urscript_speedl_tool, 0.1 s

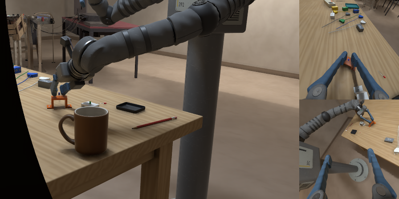R -207 30 1593, 42 60 -68, -89 43 -18, 124. L -269 312 1157, -49 57 65, 81 3 58, 14. Camera 1169, 1 27 96, 100 -5 0

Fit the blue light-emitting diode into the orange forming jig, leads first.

speedl(in_tool([0.000, 0.000, 0.000, 0.00, 0.00, 0.00]), a=5) # right
rq_move(0) # right
speedl(in_tool([0.026, 0.015, -0.022, 0.00, 0.00, 0.00]), a=5) # left
rq_move(217) # left
